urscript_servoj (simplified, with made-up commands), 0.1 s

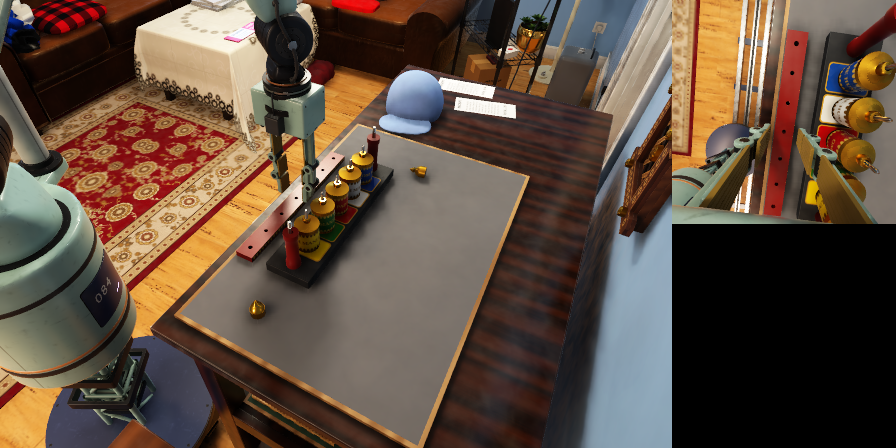R joints -22 30 133 0 17 141, 534 200 62, 0 0 -100, 87 -49 0, 52. Torso joints 186. Camera 622 -562 707, 0 70 -71, 100 0 0
servoj([-0.3767, 0.5169, 2.3245, 0.0005, 0.2997, 2.4596])
rq_move(179)
set_torso([0.186])

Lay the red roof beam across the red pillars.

servoj([-0.3763, 0.5264, 2.3249, 0.0019, 0.2906, 2.4578])
